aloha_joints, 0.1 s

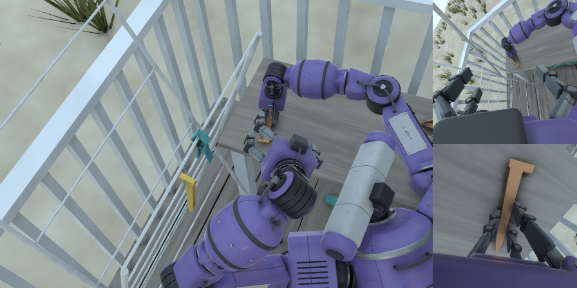R joints 143 40 -94 63 -76 77 -96, 799 50 643, 7 9 -99, 53 84 12, 20. L joints 75 129 56 114 124 -93 20, 392 167 1151, 81 -28 -51, -52 -74 -42, 128. Torso joints 78. Camera -161 396 2054, 55 -7 -83, -33 -93 -14
[1.316, 2.250, 0.976, 1.983, 2.162, -1.624, 0.358, 1.00, 2.501, 0.704, -1.638, 1.092, -1.321, 1.339, -1.680, 0.16, 0.078]

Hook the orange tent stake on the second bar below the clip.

[1.316, 2.250, 0.976, 1.983, 2.162, -1.624, 0.357, 1.00, 2.500, 0.707, -1.639, 1.096, -1.323, 1.335, -1.677, 0.10, 0.078]
